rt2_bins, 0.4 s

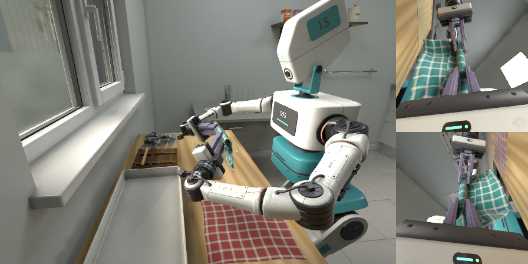R 415 -50 180, -48 84 26, -49 -1 -87, 21. L 413 53 181, -45 -86 26, 49 1 87, 21. Base. Camera 561 803 485, -7 -94 -34, -100 8 -1

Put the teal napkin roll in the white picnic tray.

0 125 128 140 127 185 127 220 125 128 140 127 186 129 221 128 128 128
